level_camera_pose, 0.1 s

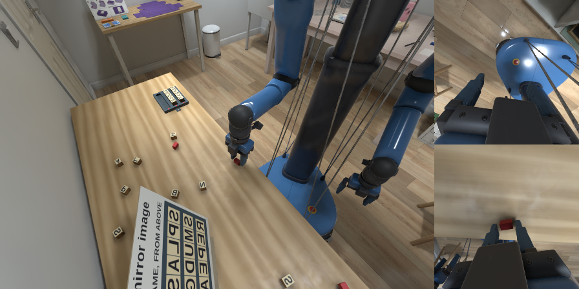R 48 641 449, 0 100 0, -72 0 69, 38. L 530 823 364, 0 100 0, -84 0 54, 94. Base. Camera 1448, -4 77 63, 100 6 0
R512660362500600500428500569038 L633706341500600500416500554094 B500500500

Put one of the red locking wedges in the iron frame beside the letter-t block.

R512661362
